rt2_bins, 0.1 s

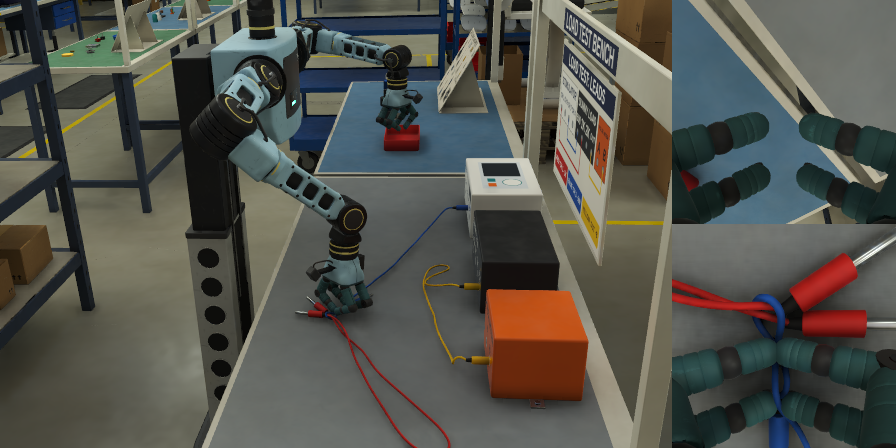R 266 -431 -7, -7 -8 -99, -73 68 0, 0, tips 19 -10 108, 19 3 108, -19 6 105, -19 -12 106. L 355 404 140, 0 0 -100, -63 -77 0, 16, tips 19 16 109, 19 -16 109, -19 -16 109, -19 16 109. Base. Camera 431 -1755 776, -12 91 -40, 99 11 -4

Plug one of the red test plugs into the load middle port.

0 128 128 130 128 128 128 255 128 128 128 128 128 128 128 128 128 128 128 128 128 128 128 128 128 128 219 128 128 128 128 128 128 128 128 128 128 128 128 128 128 128
